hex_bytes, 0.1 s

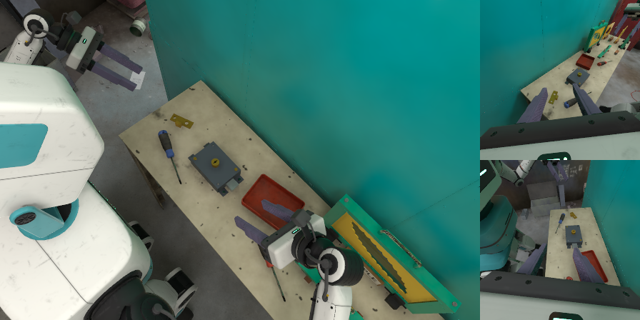R 64 783 222, -52 66 54, 81 17 57, 69. L -268 815 629, 80 57 -18, -5 -23 -97, 65. Base. Camera 1049, 4 91 42, 100 -4 0

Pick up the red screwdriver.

6D884084D79A80D80FB8D84C8A48C57B87AC779A80800800800
